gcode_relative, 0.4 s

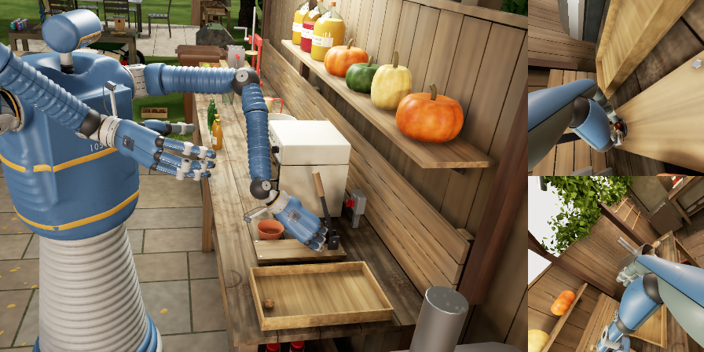R 628 -15 519, 49 86 -15, 85 -51 -10, 154, tips 26 -17 196, 37 167 199, 7 168 200, -22 168 194. L 835 416 46, 15 70 -70, -96 28 7, 9, tips 26 -50 197, 28 -101 200, 11 -70 105, -18 -66 93. Camera 1444 -928 1018, -48 76 -44, 82 57 7

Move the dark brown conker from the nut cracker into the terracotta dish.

T1 G91 G1 X0.1 Y0.9 Z-0.1
T2 G91 G1 X-3.9 Y-12.5 Z24.4 A0.0 B0.0 C0.0 S0.0
T2 M100 (middle) 0.1 -2.4 -2.7
T2 M100 (ring) 0.0 -1.6 -1.5
